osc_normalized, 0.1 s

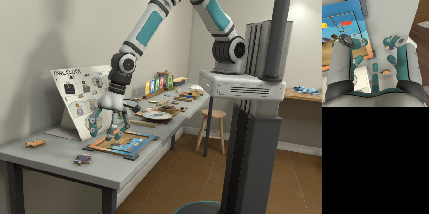R 549 312 75, 21 13 -97, 97 9 22, 69, tips 0 -42 146, 40 -13 146, 25 34 146, -25 34 147, -40 -13 147. Base. Camera 403 1184 388, -5 -97 -23, -100 3 6

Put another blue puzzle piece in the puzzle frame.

[0.018, 0.023, 0.005, -0.043, -0.040, 0.203, 0.13, 0.000, 0.000, 0.000, 0.000, 0.000, 0.000, 0.000, 0.000, 0.000, 0.000, 0.000, 0.000, 0.000, 0.000, 0.000, 0.000, 0.000, 0.000]
